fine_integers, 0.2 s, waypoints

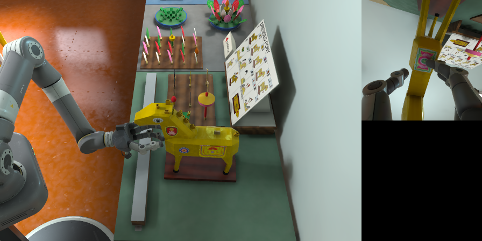R 585 32 207, 86 -50 11, 51 83 -20, 72, tips 0 -45 176, 30 17 178, 0 51 178, -30 125 157. Base. Camera 279 -698 1266, 31 55 -78, 87 -50 -1
58487,3159,20650,2420,14697,-5939,7242,0,-4489,17614,3034,1706,17782,0,5082,17822,-3034,12456,15696,0,0,0

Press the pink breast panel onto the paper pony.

57999,2867,19740,2418,14699,-5941,7218,0,-4516,17614,3034,1686,17708,0,5083,17746,-3034,12487,15668,-3,-1,2
